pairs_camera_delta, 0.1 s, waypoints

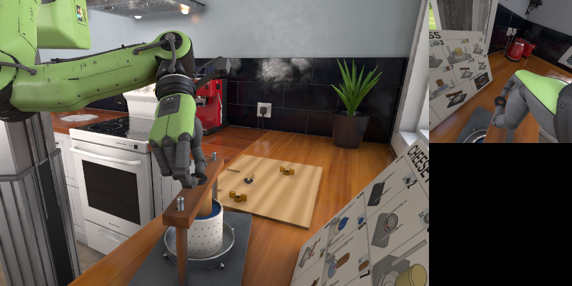R -26 60 383, 25 94 21, -19 26 -95, 13, tips 17 27 106, 17 66 109, 6 44 66, -10 42 59. Base. Camera 373, 1 -96 -29

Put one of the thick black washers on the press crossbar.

position x=-24 y=+13 z=-17 rotation rx=-1.1 ry=+10.1 rz=+3.0 grip=-3 thumb thumb_x=+0 thumb_y=+1 thumb_z=-1 index index_x=+0 index_y=-4 index_z=-2 middle middle_x=+0 middle_y=+0 middle_z=+0 ring ring_x=+0 ring_y=+0 ring_z=+0 | base forward=-1 left=+0 turn_left=+0.0
